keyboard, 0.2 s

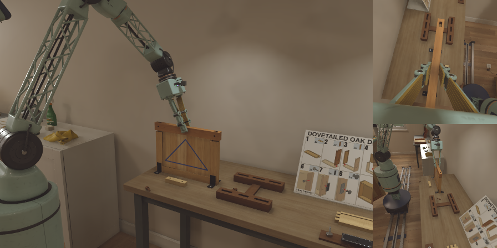R -4 409 1481, 35 91 -22, -52 -1 -86, 26. Base. Camera 673, 0 26 97, 100 0 0

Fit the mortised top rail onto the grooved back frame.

> f6 s1 x25
